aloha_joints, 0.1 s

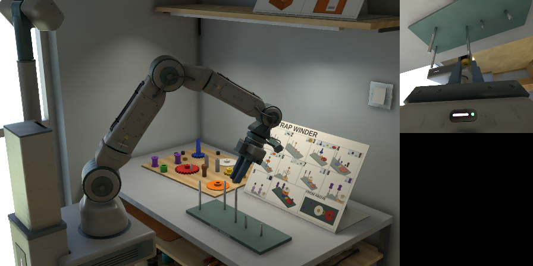R joints 25 28 -2 93 -5 88 -9, 429 -205 169, -48 14 -87, -28 -96 0, 21. Torso joints 486. Base. Camera -577 -1307 793, 59 75 -30, 79 -62 -1
[0.438, 0.491, -0.028, 1.628, -0.080, 1.537, -0.161, 0.19, 0.486, 0.000, 0.000, 0.000]

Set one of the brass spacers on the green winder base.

[0.451, 0.504, -0.033, 1.638, -0.087, 1.513, -0.177, 0.15, 0.486, 0.000, 0.000, 0.000]
